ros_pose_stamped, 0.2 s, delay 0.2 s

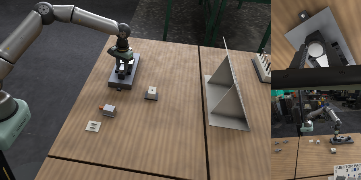R 432 -482 947, 0 0 -100, 42 91 0, 39. Base. Camera -638 -711 1713, 76 10 -64, 18 -98 5
pose: {position: {x: 0.4316, y: -0.4817, z: 0.9470}, orientation: {x: -0.214, y: -0.977, z: -0.002, w: 0.003}}
gripper: {position: 0.0389}
base: {forward: 0.0000, left: 0.0000, turn_left: 0.000}

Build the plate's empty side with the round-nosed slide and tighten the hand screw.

pose: {position: {x: 0.4311, y: -0.4823, z: 0.9467}, orientation: {x: 0.227, y: -0.974, z: 0.000, w: -0.001}}
base: {forward: -0.0002, left: 0.0000, turn_left: 0.000}
